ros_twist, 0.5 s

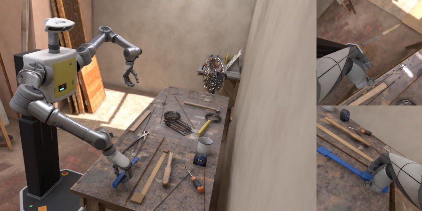R 701 -382 44, -5 7 -100, 100 0 -5, 19, tips 15 32 134, 24 67 135, 6 67 135, -11 66 131. L 405 458 204, 64 -2 -77, 77 -3 64, 32, tips 15 -27 134, 25 -74 136, 7 -75 135, -11 -75 131. Base. Camera 1095 -1291 865, -25 88 -41, 95 31 9

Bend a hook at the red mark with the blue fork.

right_twist: {linear: {x: 0.000, y: 0.000, z: 0.111}, angular: {x: 0.00, y: 0.00, z: 0.00}}
right_gripper: {position: 0.004}
right_thumb: {thumb_x: 0.000, thumb_y: 0.002, thumb_z: -0.002}
right_index: {index_x: 0.000, index_y: 0.000, index_z: 0.000}
right_middle: {middle_x: 0.000, middle_y: 0.000, middle_z: 0.000}
right_ring: {ring_x: 0.000, ring_y: 0.000, ring_z: 0.000}
left_twist: {linear: {x: -0.001, y: 0.000, z: 0.000}, angular: {x: 0.00, y: 0.00, z: 0.00}}
left_gripper: {position: 0.032}
left_thumb: {thumb_x: 0.000, thumb_y: 0.000, thumb_z: 0.000}
left_index: {index_x: 0.000, index_y: 0.000, index_z: 0.000}
left_middle: {middle_x: 0.000, middle_y: 0.000, middle_z: 0.000}
left_ring: {ring_x: 0.000, ring_y: 0.000, ring_z: 0.000}
cmd_vel: {linear: {x: 0.000, y: 0.000}, angular: {z: 0.000}}
